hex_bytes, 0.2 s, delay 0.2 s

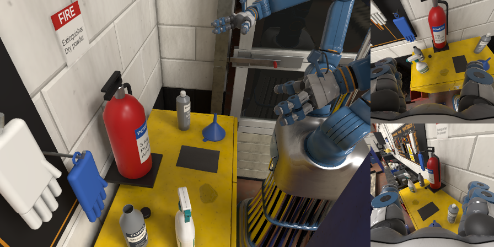R 171 374 998, -70 13 -70, -68 16 72, 115, tips 0 -72 116, 15 70 117, -15 70 117. L 235 365 505, -86 50 14, 25 15 96, 115, tips 0 72 116, 15 -71 117, -15 -71 117. Camera 861, -1 66 76, 100 1 0

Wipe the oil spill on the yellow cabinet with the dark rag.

74A8FCAD66FE774A09000800800800800800800800800800800800800800800800000800800800800800800800800800
